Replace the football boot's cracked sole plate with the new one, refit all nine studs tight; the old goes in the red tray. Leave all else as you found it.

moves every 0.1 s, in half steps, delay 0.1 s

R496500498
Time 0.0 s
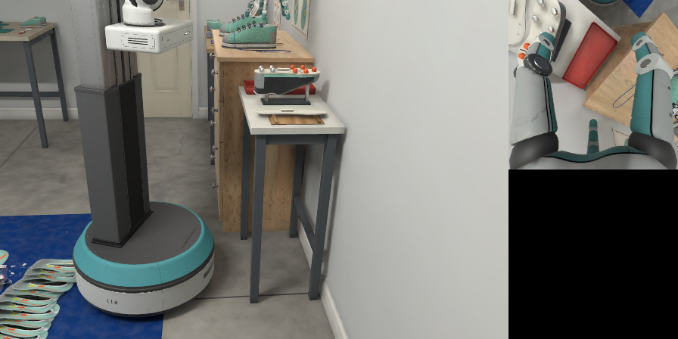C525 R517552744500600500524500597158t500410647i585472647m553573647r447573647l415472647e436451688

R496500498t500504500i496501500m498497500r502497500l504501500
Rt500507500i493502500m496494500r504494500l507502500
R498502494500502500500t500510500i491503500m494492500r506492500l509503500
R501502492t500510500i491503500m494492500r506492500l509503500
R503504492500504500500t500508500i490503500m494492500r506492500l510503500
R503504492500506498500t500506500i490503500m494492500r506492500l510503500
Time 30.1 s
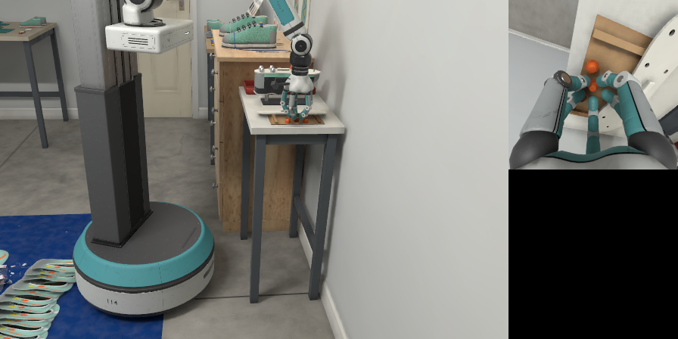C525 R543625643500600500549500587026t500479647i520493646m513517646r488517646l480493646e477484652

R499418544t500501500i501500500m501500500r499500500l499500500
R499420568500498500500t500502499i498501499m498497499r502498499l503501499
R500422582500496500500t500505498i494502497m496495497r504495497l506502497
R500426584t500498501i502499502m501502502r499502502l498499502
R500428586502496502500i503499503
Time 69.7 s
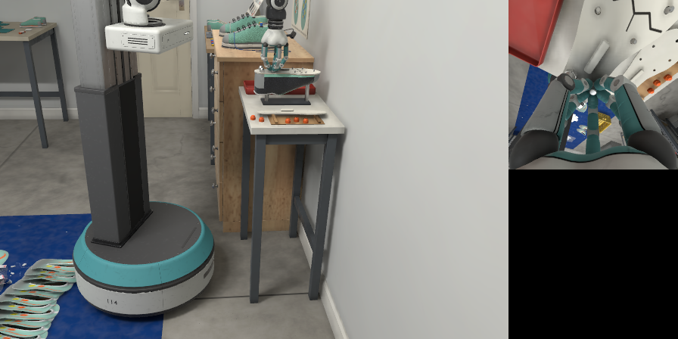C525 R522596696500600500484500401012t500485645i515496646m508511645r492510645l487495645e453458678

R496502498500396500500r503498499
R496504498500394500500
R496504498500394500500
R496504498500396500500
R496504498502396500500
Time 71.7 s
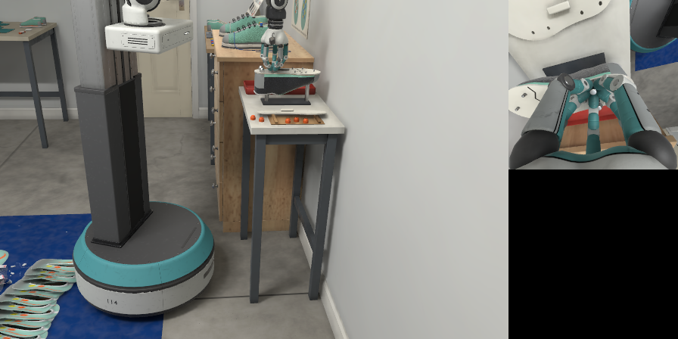C525 R522596696500600500445500584012t500485645i514495645m508511645r493511645l487496645e453458678

R498502498500420500500t500501499i496500498m499498499r501499499l502500499
R496498498500460500500t500499500i500499500m500500501r501500500l500501500
R496498498500512500500i501499500r500501500l499500500
R498498498500564498500t500499500m501501500
R498500498500594498500t500498500i502500500r499501499l499499499
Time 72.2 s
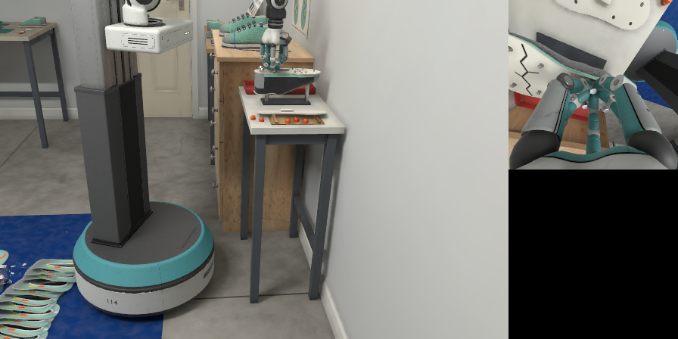C525 R522595696500600500412500548013t500485645i514495645m509511646r493512645l486496645e453457678

R496502498502602500500m501502500r499501500l498499500
R496506498502580500500i502499500
R498508498500538500500t500498501i503499501m502503501r497503501l497499501
R498510498t500499501m502502500
R498510498
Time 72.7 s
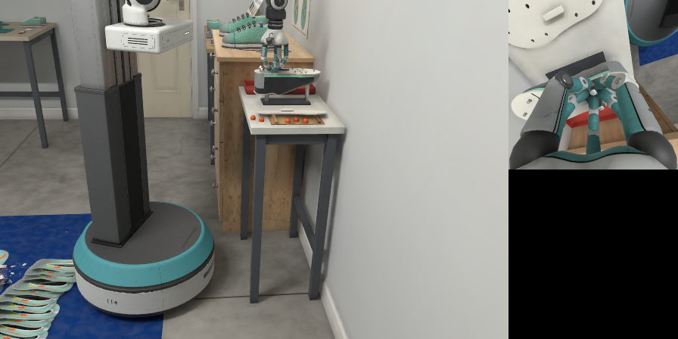C525 R522596696500600500465500594018t500482645i517495645m510513646r491513645l484495645e453458678

R498506498t500501501i498501501m498498501r501498501l502500501
R496504498t500504501i497501501l503501501
Ri496501501m497497501r502497501l503501501
Rt500502498i497501498m498498498r502498498l503501498
Rt500506496i491503494m494492494r505493494l509503494
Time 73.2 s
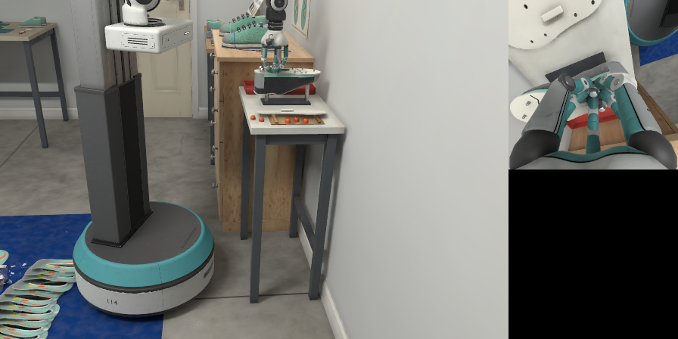C525 R522597696500600500465500594017t500484647i516495647m510513647r490513647l484495647e454458678

Rt500509494i487504491m492488491r508489491l514504491
Rt500510495i487504492m492488492r508489492
Rt500510494i487504492l514504492
hold
hold
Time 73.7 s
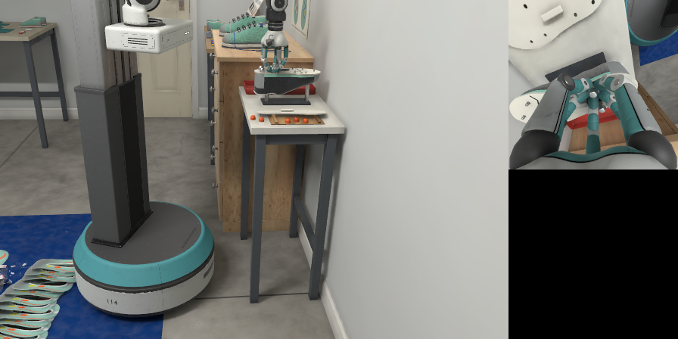C525 R522598696500600500465500594013t500484646i514496645m508512645r492512645l486496645e454458678

R496498498m492489492
R496494498
R498490498
R498488498
R496486498
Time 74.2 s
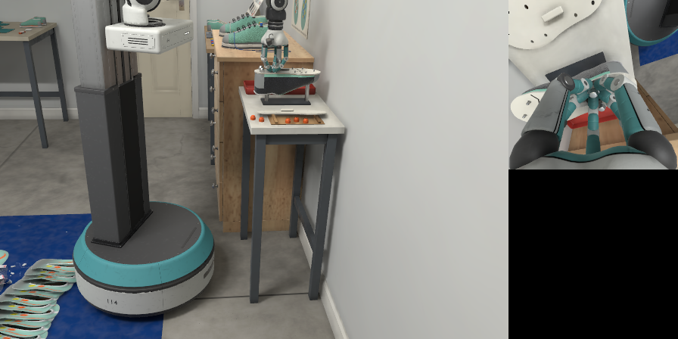C525 R522596696500600500465500594013t500484645i514496645m508512645r492512645l486496645e453458678

R496486498
R498490498
hold
hold
hold
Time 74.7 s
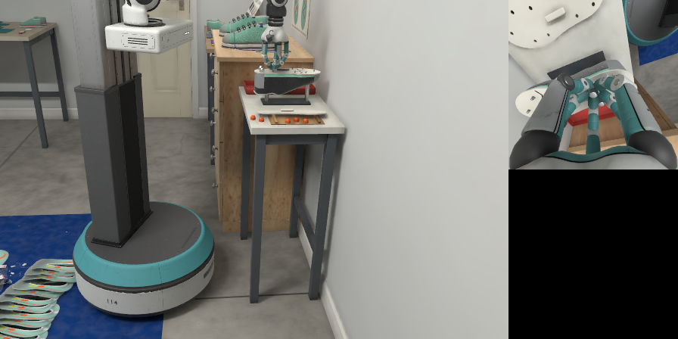C525 R522594696500600500465500594013t500484645i514496645m508512645r492512645l486496645e452457677

R494490496500504500500i487502493m493489493r507490494l514503493
R493480487500510500500
R488482465500526500500
R484490441500546500500
R480500416500566500500
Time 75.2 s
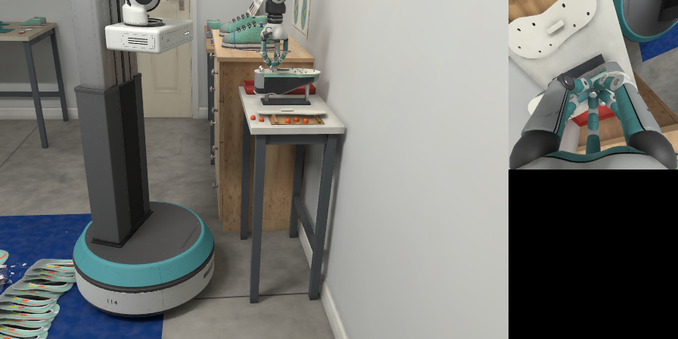C525 R521590691500600500479500598013t500484645i514495645m509511645r492512645l486496646e449455675

R473510400500582500500t500509495i488503493m493490493r506491494l513502492
R471524396500588500500
R473540398500590500500
R475554402500590500500
R475560404498590500500
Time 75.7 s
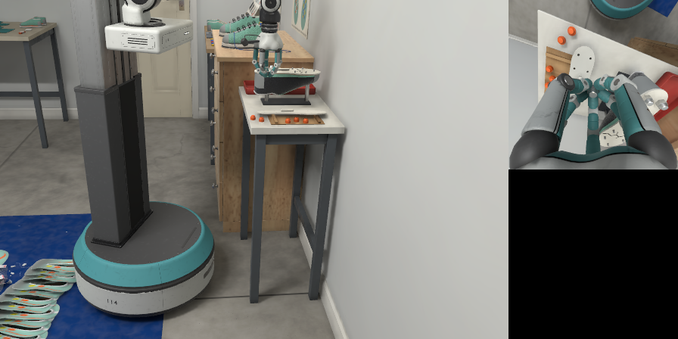C525 R515597665500600501555499584014t500484645i514495645m508512645r491511645l486495645e448453665

R474560406498590500500
R474560406500588500500
R474560408500586500500
R478562414498582500500
R484568439498560500500
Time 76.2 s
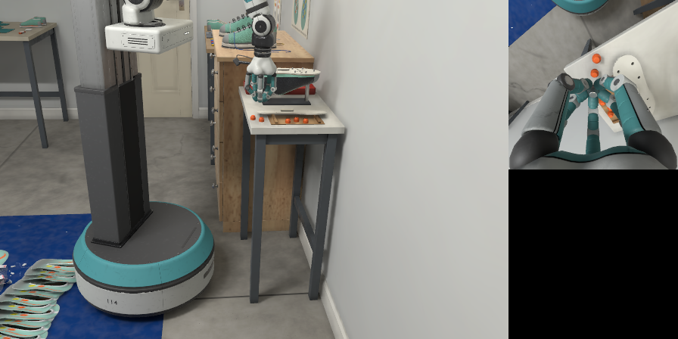C525 R509613639500600501599500515013t500484645i514495645m508512645r491511645l486495645e457461651

R489572463498534500500
R493564483500514500500
R496548496500504498500
R496532500
R498520498t500507496i491501495m496492495r505493495l510502494
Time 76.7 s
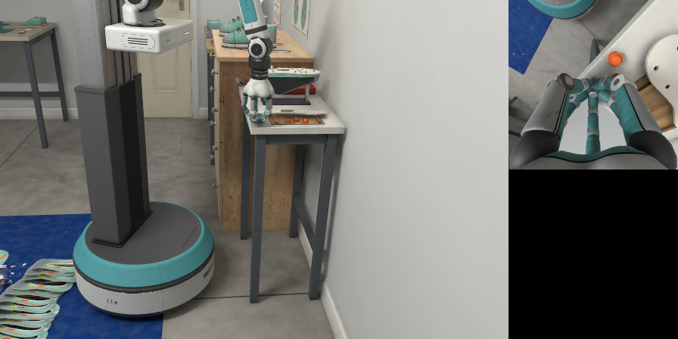C525 R507629633500600500600500491013t500484645i514495645m508512645r491511645l486495645e467472643

R498510498t500502499i497500499m498497499r502498499l503501499
R498504498t500499500i501500500m500501500r499500500l499500500
Rr499500500
Rt500499500m500501500r499501500
Rt500499500i501500500m501501500l499499500
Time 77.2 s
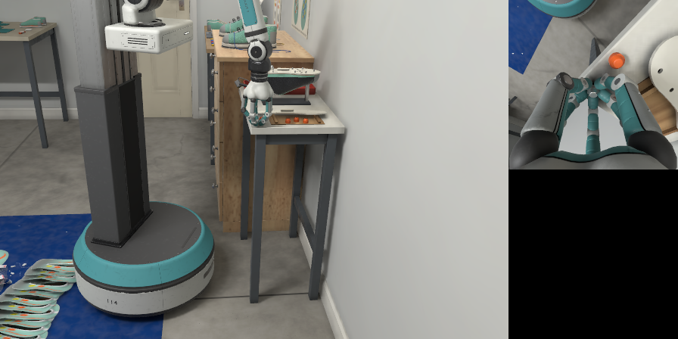C525 R507631633500600500600500491016t500483645i516495645m509513645r491513645l485495645e468474643

Rt500496500i503499500m502503500r498503500l497499500
Rt500495500i504498500m503504500r497504500l495498500
Rt500495501i505498500m503504500r497504500
Rt500495501l496498500
Rr498503501l497499501
R496500500
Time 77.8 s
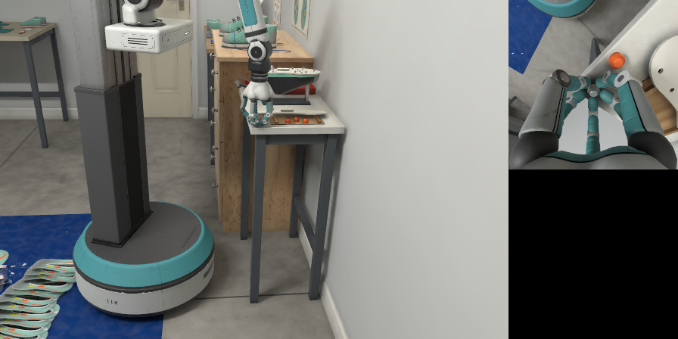C525 R507631633500600500600500491025t500479645i520493645m512517645r488516645l480493645e468474643

R496496500t500496502i503499501m502502501l497499501
Rt500502500i497501499m498497499r502497499l503501499
R498498498500500500500t500507497i491503496m494492496r506492496l509503496
Rt500510496i487504494m492489494r508489494l513504494
Rt500497501i505499502m503504502r498504502l496499502
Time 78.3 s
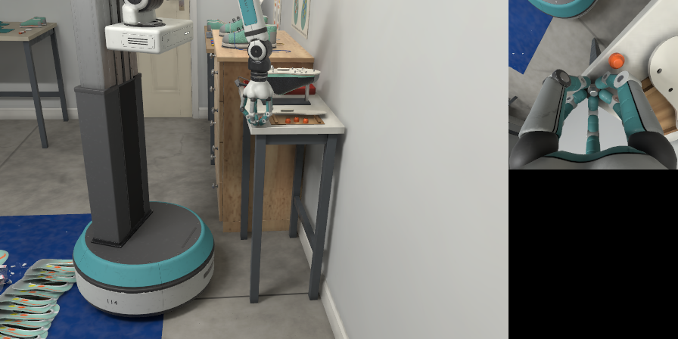C525 R507630633500600500600500491018t500481644i516495643m509513643r491513643l484495643e468473643

R498502498t500494503i508497504r494508504
Rt500493504i509497505m506509505r494509505l490497505
Rt500498501i503499502m503504502r497504502l496499502
hold
hold
R498486498
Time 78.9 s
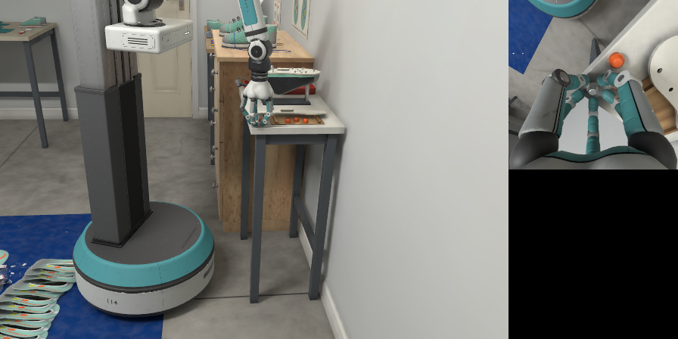C525 R507630633500600500600500491031t500477646i522493647m514519647r486519647l478493647e468473643

R498468500500502500500t500501500i498501500m499499500r501498500l502501500
R499444508500510500500t500504500i495502500m497496500r503496500l505502500
R501428520500522500500r503496500
R505426544500546500500t500504501
R511436569502570500500t500505498i492503496m495493496r506492496l509502496
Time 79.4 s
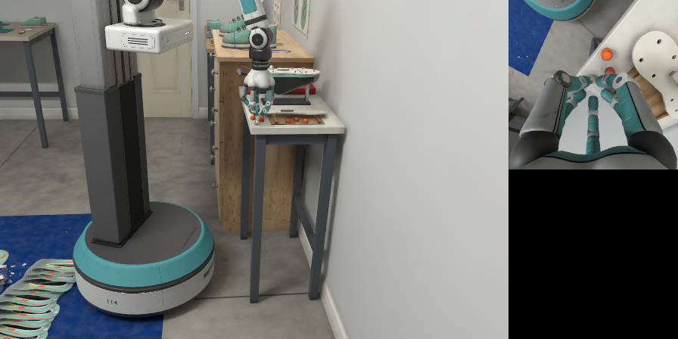C525 R508616636500600499598499478023t500480646i518494647m512516647r489516647l482495647e459462649

R515444579502580500500t500501500i499500500m499499500r501499500l501500500
R513448577502582500500
R511450577502582500500t500499501
R513450577502582500500
R513450577502584500500
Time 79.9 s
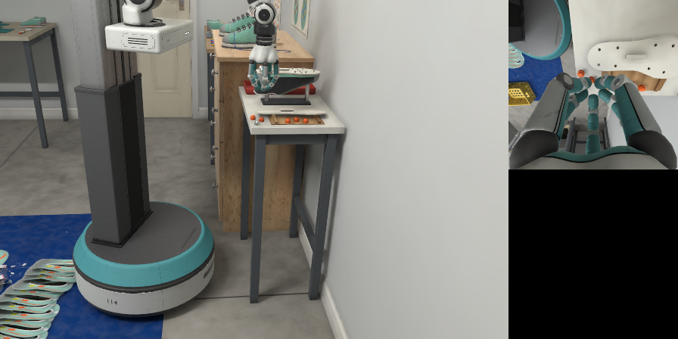C525 R512601658500600500556500417019t500482646i516495646m510514646r490514647l484495647e450454662

R515456579502584500500
R514462581502582500500
R514472583500582500500
R514484587500582500500
R514492589502582500500
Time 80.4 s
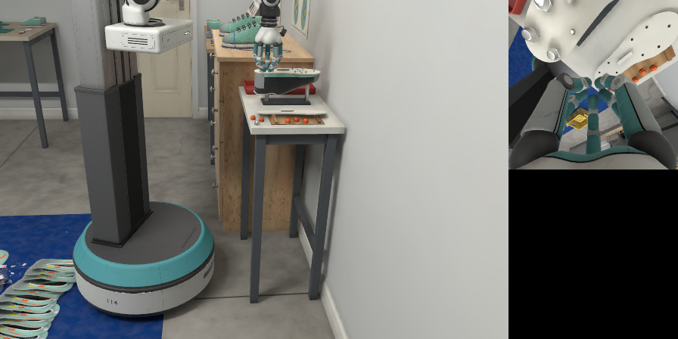C525 R516591681500600499482499402019t500482647i516495646m510514647r490514647l483495647e446452671

R516496591502582500500
R514500589502580500500
R513510575502568498500
R508518557502554498500
R504526532502532500500
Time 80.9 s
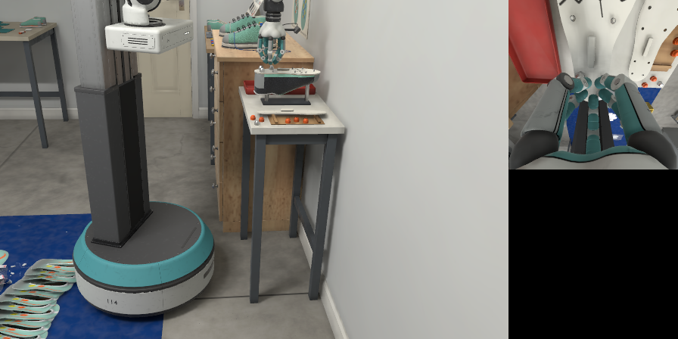C525 R520591702500600500426500433019t500482647i516495646m510514647r490514647l483495647e449455679

R499530510500512500500
R498526500
R498516498t500501500i499500500m499499500r501498500l502500500
R498508498r501499500l501500500
R496506498t500506497i492502496m495493495r506492495l509503495
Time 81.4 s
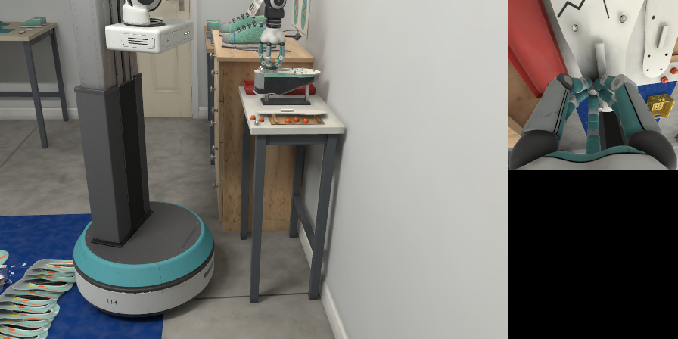C525 R521597707500600500417500445019t500482647i516496646m510514647r490514647l483495647e453459682

Rt500513492i483505489m489484488r512484487l519506488
Rt500518488i475508482m484478481r516477480l526509481
Rt500519488i473509480m483478481r517477479l527509480
Rt500518488i473509479m483477479r518476478l527510478
R498508498500496500500l525509480
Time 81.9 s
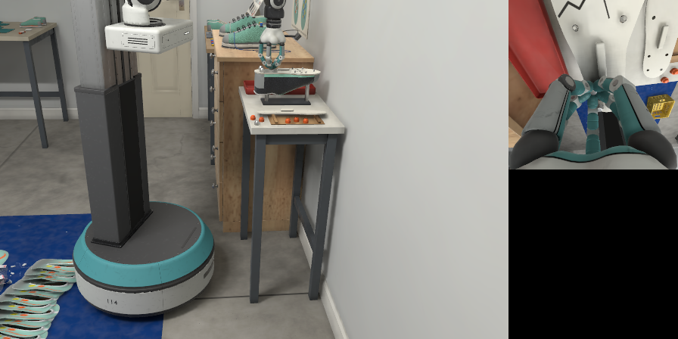C525 R521597707500600500417500445008t500488643i511496644m507510644r492509644l489496644e453459683

R498508498500462500500t500517488i474509479m483478479l526509479
R498508498502420500500t500518488i473509478m483477478r518477478l527509478
R498508498502400500500r518477477
R498508498500396498500
R496508498500396498500
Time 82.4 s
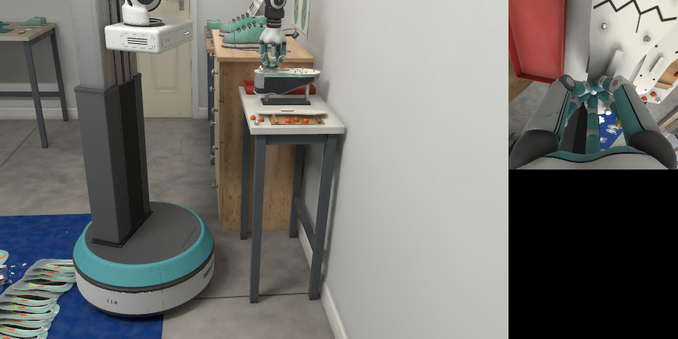C525 R521597707499600500452500412008t500489643i511496644m507510644r492509644l489496644e453459682

R498508498502396500500
R498508498502396500500
R498508498500396500500t500517488m483478479r517477479
R496506498500396500500
R496506498502396500500i474509479r517478479l526509479
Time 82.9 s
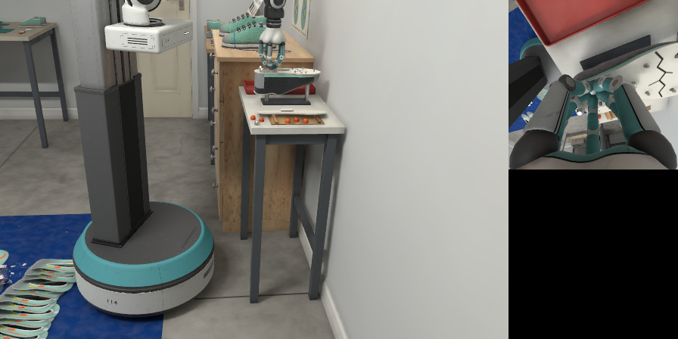C525 R521596707500600499554499416008t500489643i511496644m508510644r492509644l489496644e453459683

R496506498502396500500
R496506498500396500500
R498504498500396500500
R498504498500396502500
R496504498500396502500
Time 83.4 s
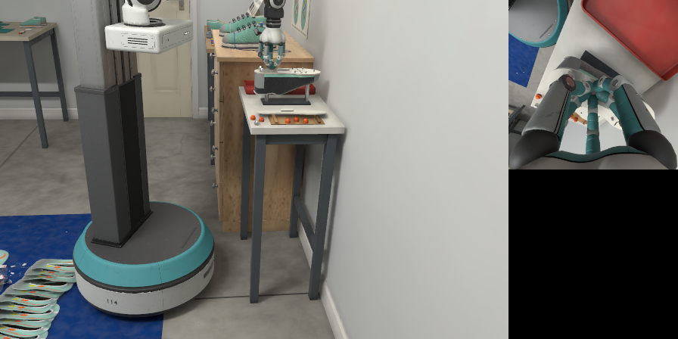C525 R521596707501600500599499487008t500489643i511495644m508509644r492509644l489496644e453459682

R496504498500396500500
R496504498500396500500
R496504498500396500500
R496504496500396502500
R498504496500396502500
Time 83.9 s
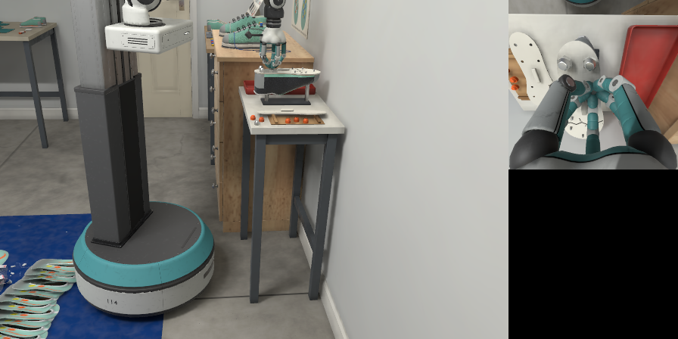C525 R521596707501600500567500574008t500489643i511495644m508509644r492509644l489496644e453458682

R496504498500396500500t500516489i475509480m484479480l525509480
R496504498500396500500
R496504498498396500500
R496504498498396500500
R496504496500396500500
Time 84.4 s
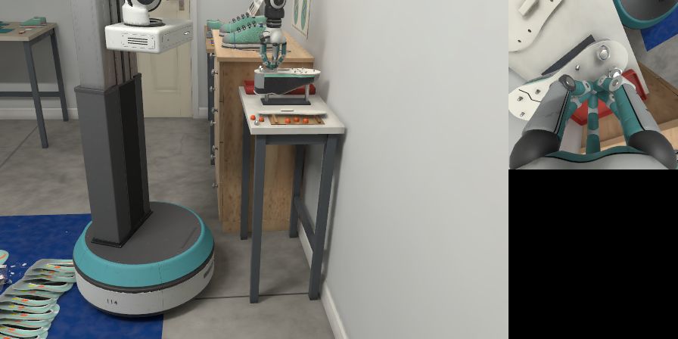C525 R521596707500600500467500594008t500489643i511495644m508509644r493509644l489496644e453459682

R496504496500396500500
R496504496500396498500
R496502498500412498500t500515490i476509481m485480481r515480481l524508481
R498498498500452500500t500509495i485506490m490487490r510487490l515505490
R498496498500500500500t500499501i498501499m498499499r502499499l501501499
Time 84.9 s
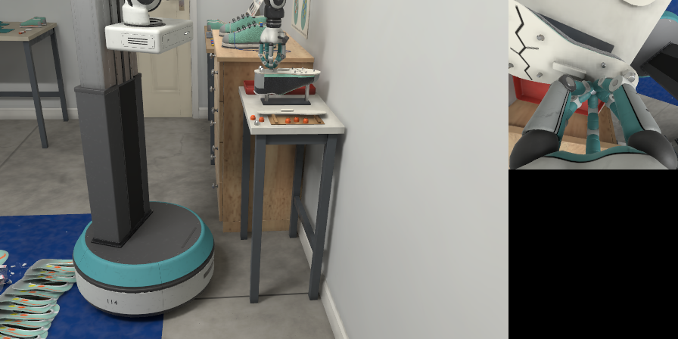C525 R521596707500600501408500540008t500489643i511495644m508510644r493509644l489496644e453458682

R496494498500552498500t500494503i505499502m503505502r497505502l494498502
R496494498498588498500t500494503i506499503m503505503r496505503l493498503
R496496498500600500500t500495503i507499503
R498500498500602500500t500498500i503499501m501502501r498502501l497499501
R498500496500604500500
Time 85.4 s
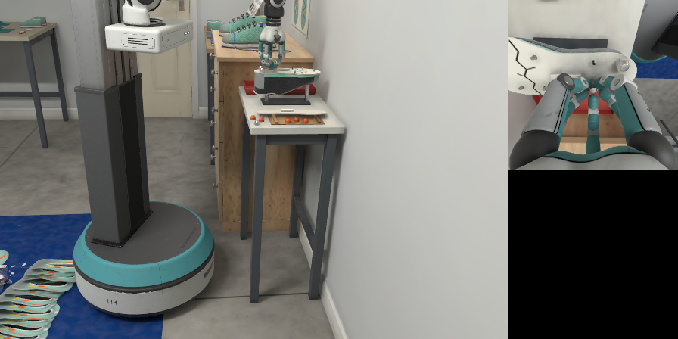C525 R521595707500600500446500584020t500482647i517494647m511514647r489514647l483495647e452458682

R496500498500602500500i499500500
R496500498500602500500
R496502498500602500500
R498502498502602500500
R498500498502602500500
